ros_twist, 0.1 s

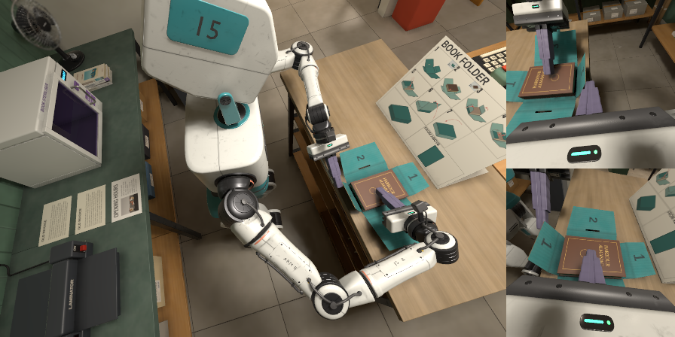R 512 -190 944, -7 78 -63, 99 10 1, 0. L 378 -141 955, 18 -74 -65, -97 -24 0, 0. Base. Camera 155 -404 1746, -8 43 -90, 98 -11 -14

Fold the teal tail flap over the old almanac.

right_twist: {linear: {x: 0.000, y: 0.000, z: 0.000}, angular: {x: 0.00, y: 0.00, z: 0.00}}
right_gripper: {position: 0.000}
left_twist: {linear: {x: 0.086, y: -0.010, z: 0.052}, angular: {x: -0.03, y: 0.00, z: -0.04}}
left_gripper: {position: 0.000}
cmd_vel: {linear: {x: 0.000, y: 0.000}, angular: {z: 0.00}}
